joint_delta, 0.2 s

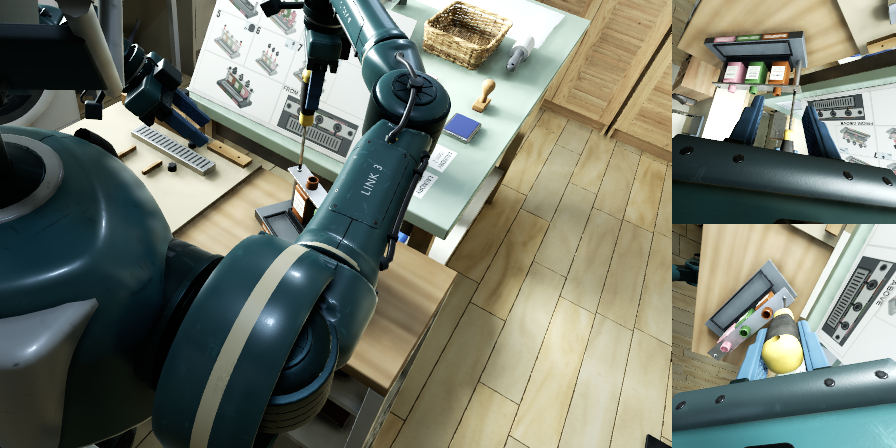R joints 101 4 -87 46 -83 100 -73, 579 -40 1069, -2 1 -100, 89 45 -1, 33. L joints 91 59 -91 122 87 -44 5, 453 96 1020, 36 -62 -70, 87 50 0, 45. Torso joints 389. Base. Camera -165 -300 1536, 71 16 -69, 37 -91 16

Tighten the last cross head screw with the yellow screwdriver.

R498504493505505491800468 L500499500498502500498500 B500500500
